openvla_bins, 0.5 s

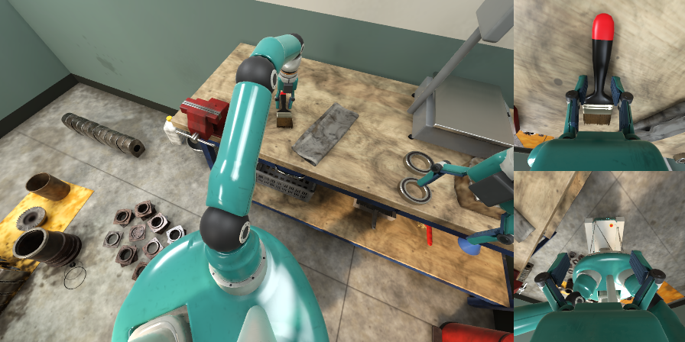R 330 66 346, 0 50 86, 36 81 -47, 96. L 114 -281 834, 0 50 86, 100 1 -1, 40. Camera 595, 0 -50 -86

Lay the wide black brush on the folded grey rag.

128 128 128 128 128 128 255 128 128 129 128 128 128 0
